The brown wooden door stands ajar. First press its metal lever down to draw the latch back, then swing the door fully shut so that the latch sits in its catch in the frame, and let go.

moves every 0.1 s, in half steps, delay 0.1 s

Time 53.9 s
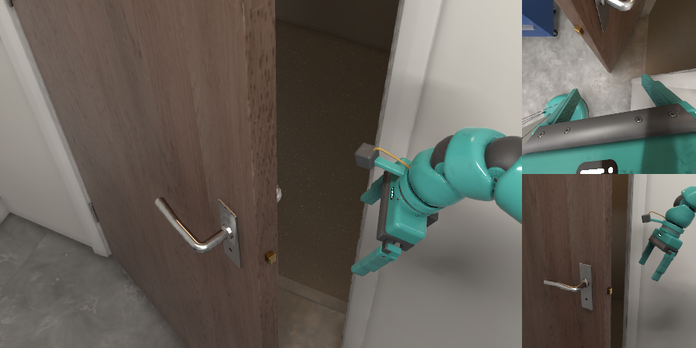C553 R532716382458590511519497598110e592677335

R498528498e502532502
R498518498e501524504
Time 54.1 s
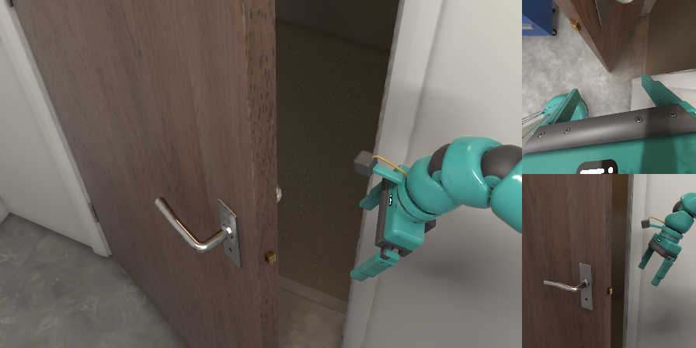C553 R532718382458590511519497598110e592680335

Re499514506
hold
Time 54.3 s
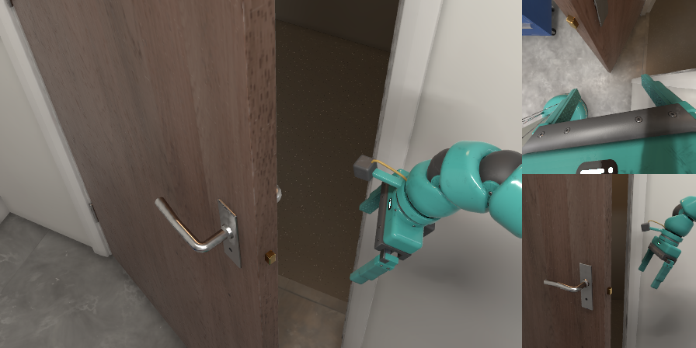C553 R532719382458590511519497598110e592682335

R499500496
hold
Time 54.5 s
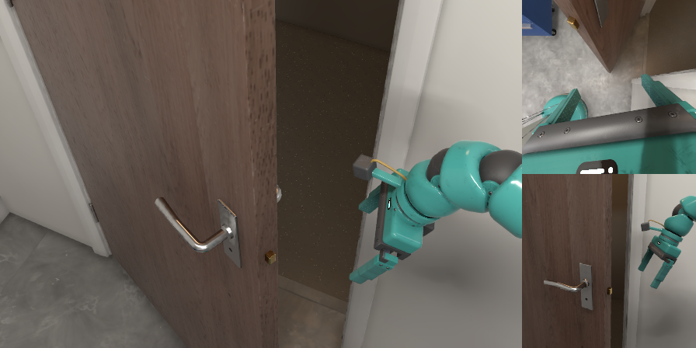C553 R532719382458590511519497598110e592682335

hold
R490496509505498509460
